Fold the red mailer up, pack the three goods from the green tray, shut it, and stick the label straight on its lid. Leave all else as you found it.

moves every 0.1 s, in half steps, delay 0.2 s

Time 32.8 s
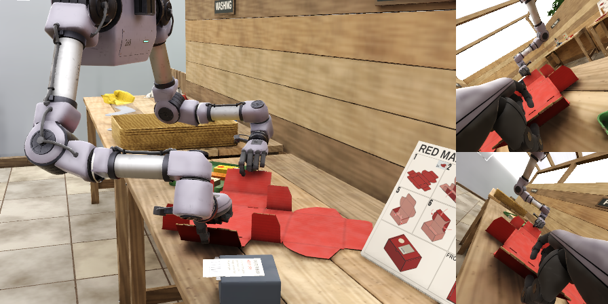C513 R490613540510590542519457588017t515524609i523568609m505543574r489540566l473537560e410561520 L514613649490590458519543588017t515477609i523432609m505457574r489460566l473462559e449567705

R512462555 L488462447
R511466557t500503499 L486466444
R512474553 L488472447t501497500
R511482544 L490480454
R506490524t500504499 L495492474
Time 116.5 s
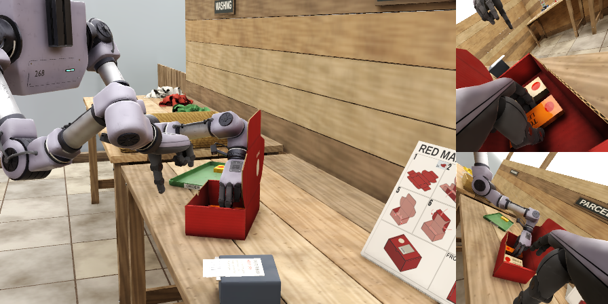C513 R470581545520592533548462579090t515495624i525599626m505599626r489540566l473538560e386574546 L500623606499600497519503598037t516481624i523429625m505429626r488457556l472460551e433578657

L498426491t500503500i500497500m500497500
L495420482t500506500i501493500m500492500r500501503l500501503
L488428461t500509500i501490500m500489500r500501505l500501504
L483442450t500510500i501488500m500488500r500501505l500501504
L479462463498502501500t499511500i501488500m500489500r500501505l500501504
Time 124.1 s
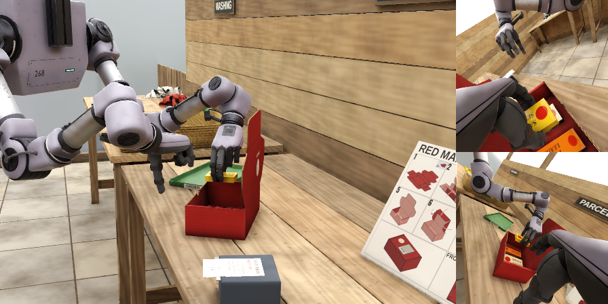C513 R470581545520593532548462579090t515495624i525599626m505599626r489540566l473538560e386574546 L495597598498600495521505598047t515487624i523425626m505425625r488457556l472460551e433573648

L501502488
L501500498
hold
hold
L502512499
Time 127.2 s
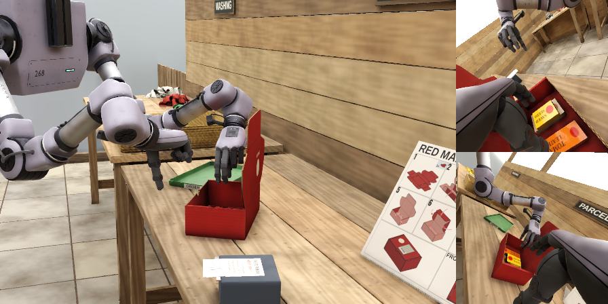C513 R469579544522592533546461580090t515495624i525599626m505599626r489540566l473538560e385574544 L498599603502599489519511598074t515499625i524410626m505410626r489460562l473461555e433577655

R493484496500496494500 L505484586479508486500t500499500
R491482493500496494500 L501484556475512477500
R491482495502496494500 L499484527474516468500
R491482495502496494500 L498482506473518462500
R491482495500498494500 L499482496474520458500
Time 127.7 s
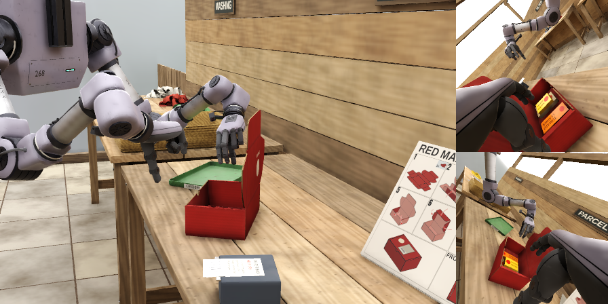C513 R467574543526590534540458581090t515495624i525599626m505599626r489540566l473538560e383573541 L500593629515593467530528591085t515504625i525403626m505404626r489460566l473462559e434583690

R493482496500498494500 L500482492473520455500
R493482496500496494500 L500484492472520457500
R491482495500496494500 L500484492472520457500
R491482493502496494500 L500484492473520455500
R493484496502496494500 L500488494476518460500
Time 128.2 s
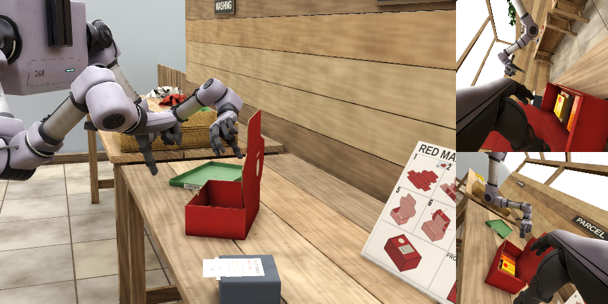C513 R464569542531589535535456583090t515495624i525599626m505599626r489540566l473538560e380571537 L501587627540570441558531575085t515503625i525403626m505403626r489460566l473462559e430584703

R495486496500496494500 L502488494480516468500
R497490497 L504490495484512475500
R497494497 L503494497490508485500
L501498498494504492500
hold
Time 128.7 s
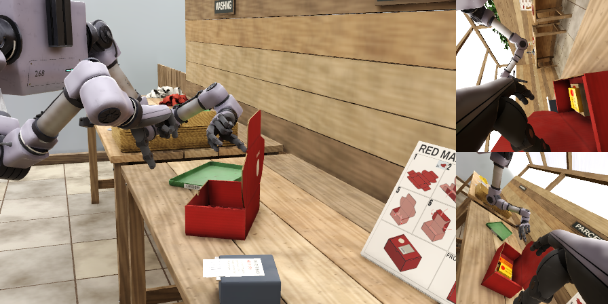C513 R463565541534587536530454583090t515495624i525599626m505599626r489540566l473538560e378570534 L502583624548544424576523561085t515503625i525403626m505403626r489460566l473462559e429583709

hold
hold
B500498505
B501494518
B503488536
B505483551
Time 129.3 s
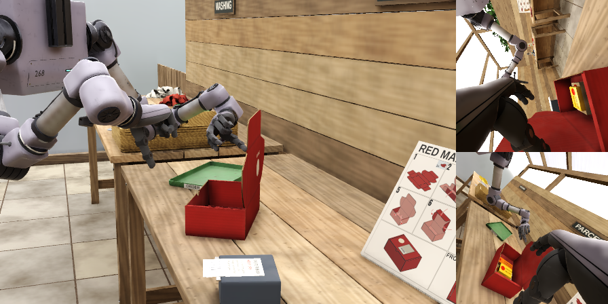C513 R463565541533587536530454583090t515495624i525599626m505599626r489540566l473538560e378570534 L502583625548541423577522560085t515503625i525403626m505403626r489460566l473462559e428582710

B506480558
B506481557
B505484549
B503489534
B501495516
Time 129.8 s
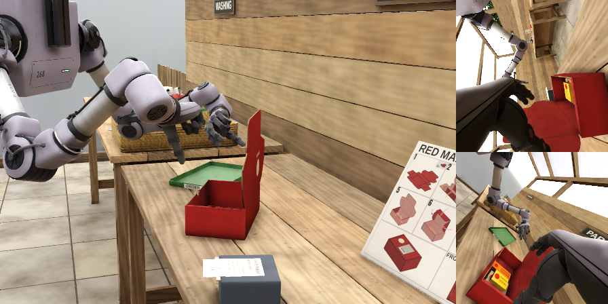C513 R478565553526587541515454588090t515495624i525599626m505599626r489540566l473538560e396570530 L501583641561541433565522573085t515503625i525403626m505403626r489460566l473462559e414582712

hold
hold
hold
hold
hold
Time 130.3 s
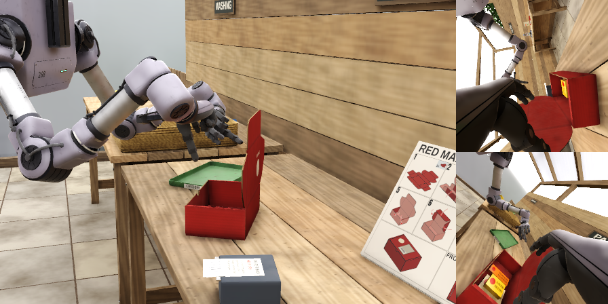C513 R483565557524587543509454588090t515495624i525599626m505599626r489540566l473538560e402570530 L500583647565541437560522577085t515503625i525403626m505403626r489460566l473462559e409582712

Rt514507502i501506498m500503500r500499501
Rt543531497i502518493m500517498r501497514l500499504
Rt557560481i504535480m500536491r499521545l499505525
Rt541580461i504534477m500545480r495572549l493539544
Rt500580453m500534480r491603515l485575527
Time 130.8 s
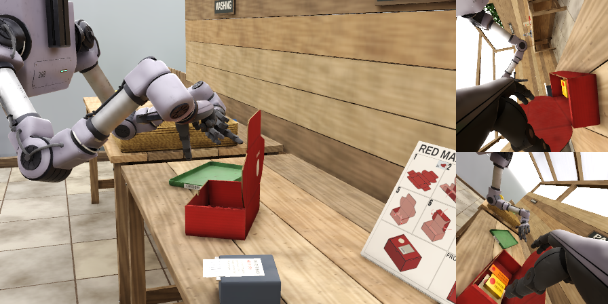C513 R483565557524587543509454588085t545511625i527612621m505610625r489537575l473537562e402570530 L500583647565541437560522577085t515503625i525403626m505403626r489460566l473462559e409582712

Rm500515488r492582486l484576499
Ri501504495m500507493
Rt491507497i500503496r499510490l496516488
Rt495503499r500503497l499506495
Li500499500r500500501
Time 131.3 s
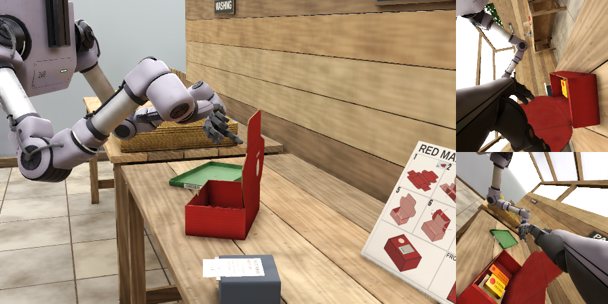C513 R483565557524587543509454588030t559602575i530641599m505652603r480642600l457618589e402570530 L500583647565541437560522577085t515503625i525403626m505403626r489460566l473462559e409582712

Lt500503500i500496500m500497500r500501512l500502505
Rl500501499 Lt500506499i501493499m500494500r500492536l501501524
Rl500501498 Lt500508499i501493499m500492500r497458553l496478545
Lm500493500r496441542l490448542
Lm500496499r495446518l487437518
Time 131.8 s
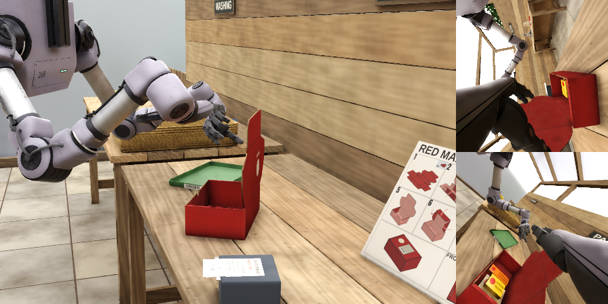C513 R483565557524587543509454588029t555604574i530643597m505653602r480644598l456623585e402570530 L500583647565541437560522577094t515508624i526398625m505399626r489459592l474465575e409582712

Rl500501499 Lr498474501
Lr499487498l497484495
Ll499494497
Rl500501498
hold
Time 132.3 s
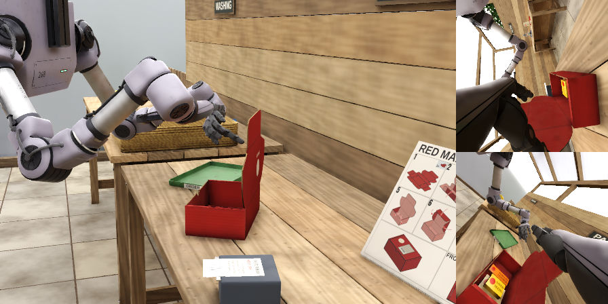C513 R483565557524587543509454588029t555604574i530643597m505653602r480644598l456622586e402570530 L500583647565541437560522577096t515512623i526396625m505394625r484398622l461400605e409582712

R512498509502500501500 Lt500491501i500503500m500504500r500504500l501504502
R536494527505500504500l500501499 Lt500488501i499507500m500508500r501507500l501507503
R560490546509498505500 Lt500486501i499509500m500511500r501510500l502508504
R581488562511498505500l500502498 Lt500488500i499508499m500511500r501510500
R587486567513498506500l500502498 Lt500493500i499507499m500511500r501510500l501505502
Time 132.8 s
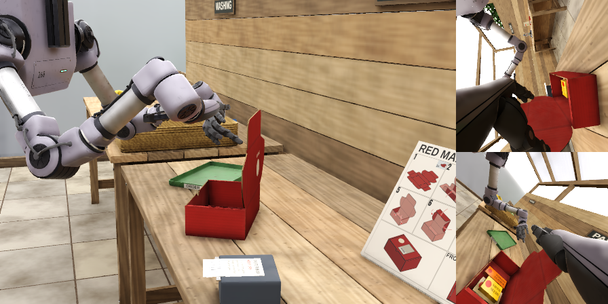C513 R488564561522586546510451587029t555604574i530643597m505653602r480644598l456622586e406569533 L500583647565541437560522577086t515502624i525403626m505400625r484400622l461403606e409583712

R587486569512500508500 Lt500493500i499509500m500511500r501510500l501507502
R577496575509500505500 Lt500495500i499505500m500505500r501510500l502509502
R563512588506500502500 Li499506500m500505500r500505500l502508501
R544524589 Lt500495500i500502500m500501500r500503500
R530530579 Lt501485499i499507500m500504500
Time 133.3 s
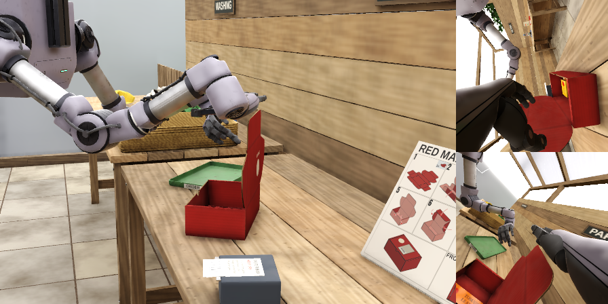C513 R509562581516582555511443581029t555604574i530643597m505653602r480644598l456623585e426558551 L501583647565541437560522577061t515490624i524414625m505414625r486416622l464414609e409583712

R517530552 Lt500500501i500502500m500502500
R502526521 Lt500504500
R488522505
R477514502 Lt500503500i500499500
R469516506
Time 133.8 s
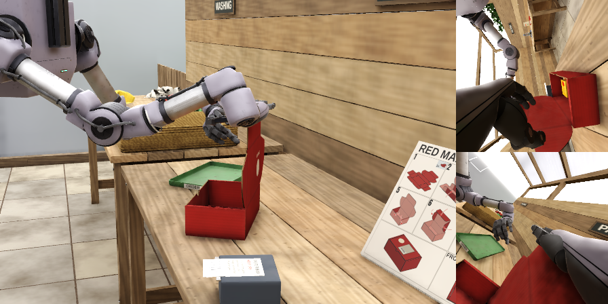C513 R514569595517582555512443581029t555604574i530643597m505653602r480644598l456623585e429556563 L500583647565541437560522577054t515487624i524419625m505418625r486417622l465418609e409583712

R469518508
R468520510
R468522512502500499500
R470522512504498495500
R474522512504498493500
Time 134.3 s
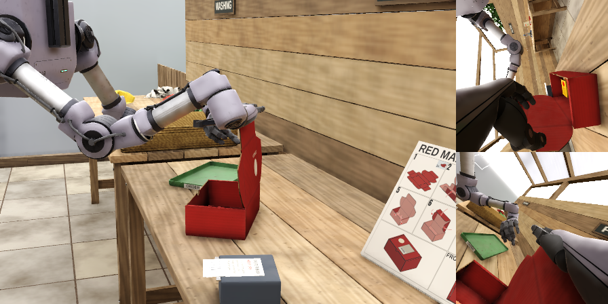C513 R507571596518583553511444582029t555604574i530643597m505653602r480644598l456623585e423564564 L501583647565541436560522577056t515489625i524418625m505418625r486417622l465418609e409582712

R481522509504498495500
hold
hold
hold
hold
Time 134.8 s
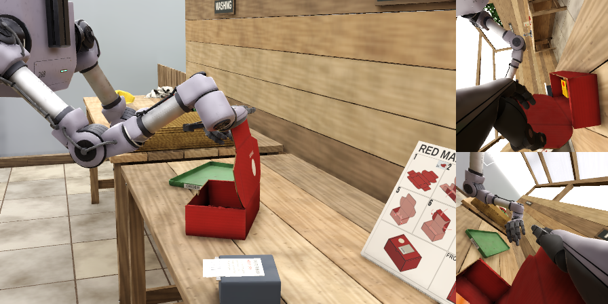C513 R503573596523583551508446584029t555604574i530643597m505653602r480644598l456623585e418570566 L501583647565541436560522577056t515489625i524418625m505418625r486417622l465418609e409582712

hold
L496500505
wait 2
L499500504
hold
R495516509508498502500
R489522509507498498500
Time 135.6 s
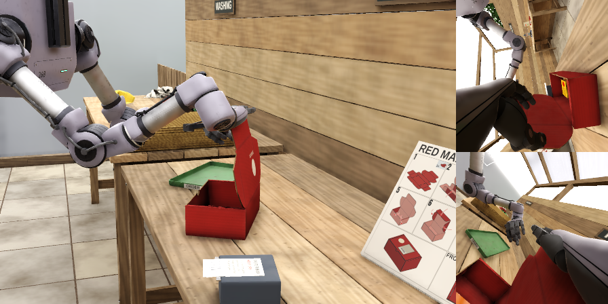C513 R503573596523583551508446584029t555604574i530643597m505653602r480644598l456623585e418570566 L500583647565541436560522577056t515489625i524418625m505418625r486417622l465418609e409582713

R482530512505498491500
R475542514502498484500
R472554513502496478500
R477562515502496476500
R487560511503496474500
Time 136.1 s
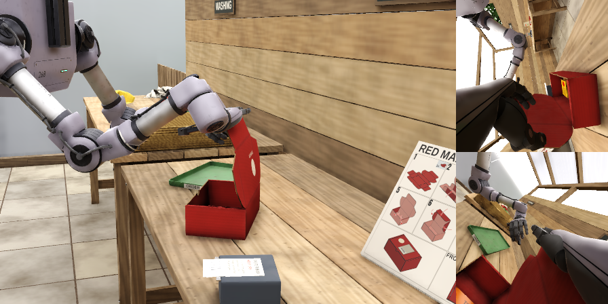C513 R501574597529582550505447585029t555604574i530643597m505653602r480644598l456623585e414574568 L500583647565541436560522577056t515489625i524418625m505418625r486417622l465418609e409582713

R499552502501498473500
R507552498499498473500
R513548497499498475500
R519546497499498475500
R526542495498500477500
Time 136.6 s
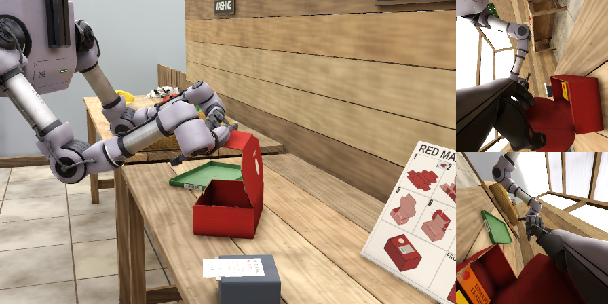C513 R499588598549573548489451586029t555604574i530643597m505654602r480644598l456623585e404581570 L500583648565541437560522577056t515489625i524418625m505418625r486417622l465418609e409582713

R529536493498500479500
R524526494498500483500
R518518495499500487500
R509510498
R500502500
